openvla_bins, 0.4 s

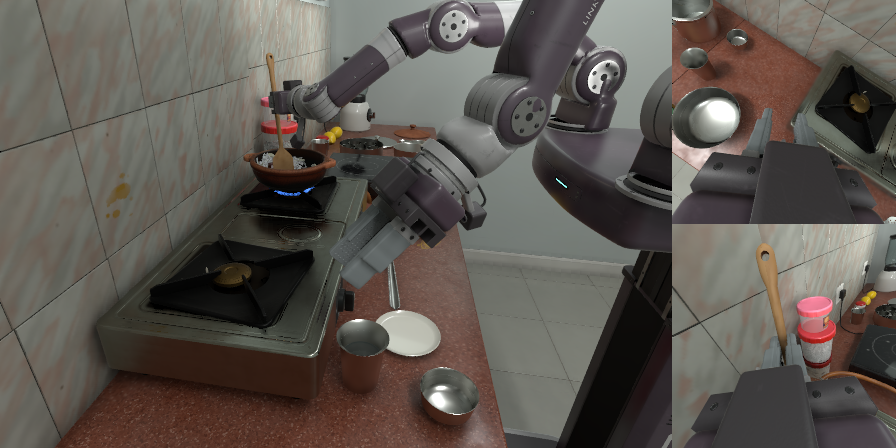R -147 -301 987, -53 -25 81, 85 -21 49, 11. L 16 42 436, -70 70 15, -26 -44 86, 34. Base. Camera 511, 2 -90 -44

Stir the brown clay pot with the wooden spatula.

161 136 115 128 120 123 0 129 127 128 128 128 128 91 128 128 128
